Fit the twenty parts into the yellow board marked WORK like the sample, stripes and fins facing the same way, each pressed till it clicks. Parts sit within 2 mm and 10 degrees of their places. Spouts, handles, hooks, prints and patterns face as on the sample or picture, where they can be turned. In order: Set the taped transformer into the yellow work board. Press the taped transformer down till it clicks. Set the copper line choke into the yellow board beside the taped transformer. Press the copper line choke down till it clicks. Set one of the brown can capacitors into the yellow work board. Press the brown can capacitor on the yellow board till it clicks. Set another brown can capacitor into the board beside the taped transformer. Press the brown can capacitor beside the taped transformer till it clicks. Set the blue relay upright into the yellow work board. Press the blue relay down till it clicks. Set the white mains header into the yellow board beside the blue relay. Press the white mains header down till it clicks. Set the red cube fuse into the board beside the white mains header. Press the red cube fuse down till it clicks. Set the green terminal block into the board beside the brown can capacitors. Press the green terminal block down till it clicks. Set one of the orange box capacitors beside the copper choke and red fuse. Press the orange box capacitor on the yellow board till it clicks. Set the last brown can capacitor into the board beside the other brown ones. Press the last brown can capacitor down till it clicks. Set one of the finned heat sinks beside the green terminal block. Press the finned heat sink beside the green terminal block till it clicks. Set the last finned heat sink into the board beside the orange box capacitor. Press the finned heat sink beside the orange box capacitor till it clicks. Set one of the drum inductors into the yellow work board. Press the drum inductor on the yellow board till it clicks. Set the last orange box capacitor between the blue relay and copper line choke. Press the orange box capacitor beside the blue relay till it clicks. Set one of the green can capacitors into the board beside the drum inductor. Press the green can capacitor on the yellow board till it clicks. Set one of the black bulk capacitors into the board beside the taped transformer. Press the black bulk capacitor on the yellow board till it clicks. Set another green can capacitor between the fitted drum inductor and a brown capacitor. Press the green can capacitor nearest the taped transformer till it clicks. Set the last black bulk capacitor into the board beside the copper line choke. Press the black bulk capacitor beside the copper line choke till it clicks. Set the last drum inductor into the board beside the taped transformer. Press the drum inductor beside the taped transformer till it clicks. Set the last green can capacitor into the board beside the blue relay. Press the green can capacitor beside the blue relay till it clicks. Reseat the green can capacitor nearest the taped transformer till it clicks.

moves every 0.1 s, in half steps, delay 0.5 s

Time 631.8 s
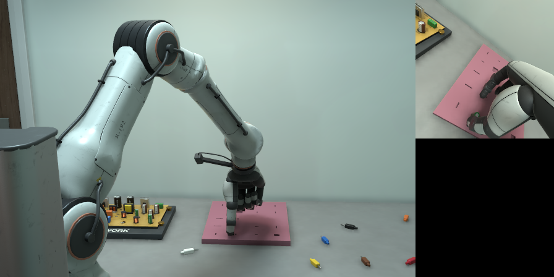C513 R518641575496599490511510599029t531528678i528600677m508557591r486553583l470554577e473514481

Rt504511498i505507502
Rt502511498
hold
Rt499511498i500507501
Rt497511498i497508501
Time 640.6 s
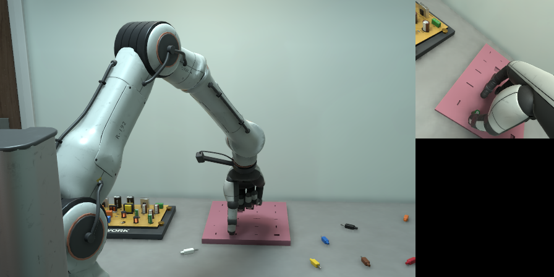C513 R519641574496599488508513599024t531534679i528601677m508557591r486553583l470554577e473515481

Rt500526493i499509501
Rt499529492i496509501
R495518504491500502500t499530492i496511501
R497516505488500502500t499530492i496509501
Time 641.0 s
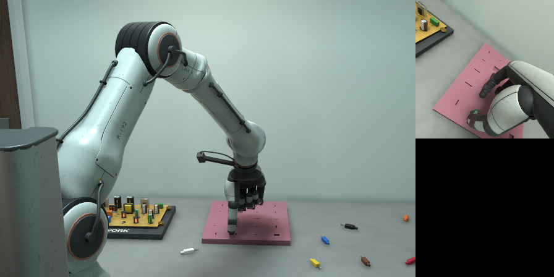C513 R519641575497599488509512599024t534533678i532599678m508557591r486553583l470554577e473515481

R500516506487500500500i497507501
R501516507486502499500t502529492i500505502
Rt504529492i503502502
Rt505529492i504499502
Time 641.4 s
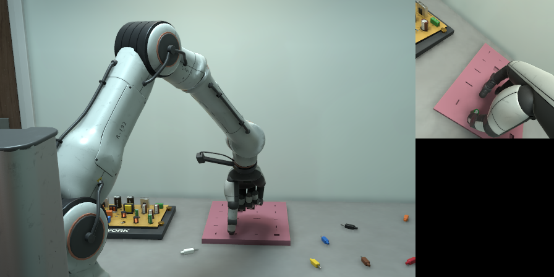C513 R519641574496599488508512599023t532535677i529601677m508557591r486553583l470554577e473515481

R500518503492500499500t505530492i504499502
Rt504530492i503498502
Ri501500501
Ri499503501
